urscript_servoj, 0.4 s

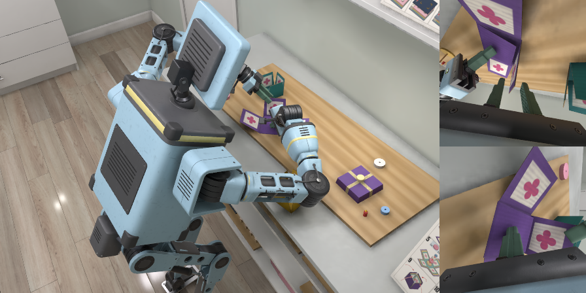R joints 98 26 -68 102 -102 64 -103, 521 32 36, 11 64 -76, 12 75 65, 0. L joints 139 50 -111 115 86 -33 29, 560 109 109, 42 -59 -69, 69 70 -18, 32. Torso joints 321. Base. Camera -309 -1058 1267, 33 63 -70, 84 -54 -8
servoj([1.7064, 0.4527, -1.1933, 1.7768, -1.7855, 1.1144, -1.7924]) # right
rq_move(255) # right
servoj([2.4286, 0.8653, -1.9287, 2.0048, 1.4969, -0.5746, 0.5076]) # left
rq_move(180) # left
set_torso([0.321])
set_base([0.000, 0.000, 0.0000])

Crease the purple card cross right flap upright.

servoj([1.7036, 0.4503, -1.1977, 1.7703, -1.7876, 1.1149, -1.7940]) # right
servoj([2.4199, 0.8608, -1.9302, 2.0021, 1.4733, -0.5645, 0.5192]) # left
rq_move(254) # left
set_base([0.000, 0.000, 0.0002])
